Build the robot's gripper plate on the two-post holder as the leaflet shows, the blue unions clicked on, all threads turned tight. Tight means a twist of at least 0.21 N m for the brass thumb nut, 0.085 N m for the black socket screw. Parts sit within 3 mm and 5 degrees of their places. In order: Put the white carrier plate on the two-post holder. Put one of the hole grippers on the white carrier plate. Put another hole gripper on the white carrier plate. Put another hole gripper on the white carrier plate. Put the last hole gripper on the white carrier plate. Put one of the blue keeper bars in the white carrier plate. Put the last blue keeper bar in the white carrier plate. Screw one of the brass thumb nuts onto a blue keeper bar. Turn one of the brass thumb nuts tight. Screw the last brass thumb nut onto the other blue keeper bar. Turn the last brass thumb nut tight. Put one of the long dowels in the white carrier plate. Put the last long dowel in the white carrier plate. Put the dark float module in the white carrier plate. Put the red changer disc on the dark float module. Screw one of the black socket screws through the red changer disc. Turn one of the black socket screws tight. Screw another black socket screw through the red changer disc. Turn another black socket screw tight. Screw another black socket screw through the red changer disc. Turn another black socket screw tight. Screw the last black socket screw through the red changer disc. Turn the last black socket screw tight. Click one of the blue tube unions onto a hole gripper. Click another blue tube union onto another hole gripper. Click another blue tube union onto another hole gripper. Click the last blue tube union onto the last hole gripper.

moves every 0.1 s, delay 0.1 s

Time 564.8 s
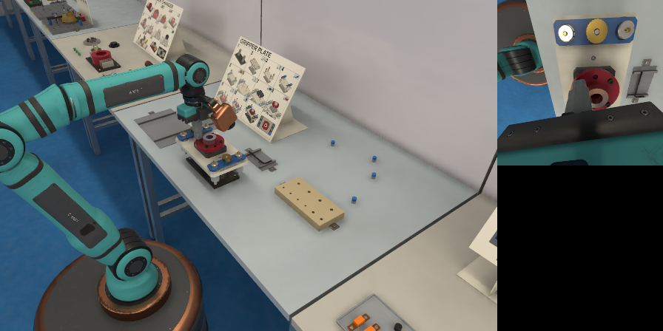C536 R458682534501600500584499554000

R499504501500580501500
R499504501500580500500
R499504501500577500500
R499504501500557500500
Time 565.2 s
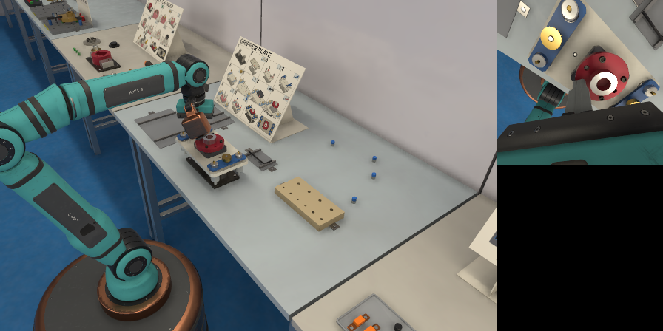C536 R458682534500600500599500484000

R499504501500535501500
hold
hold
hold
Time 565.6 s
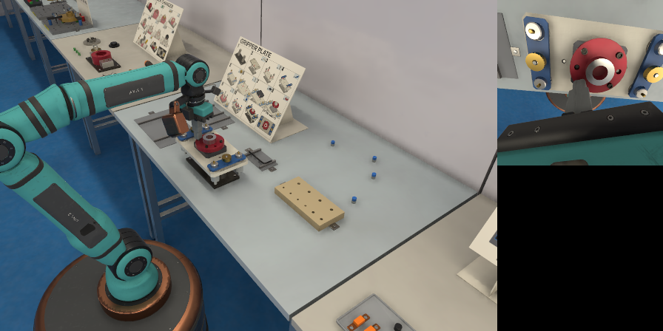C536 R458682534500600500579500439000

hold
R499500500
R499497500500497500500
R499496500500477500500
R499496500500455500500
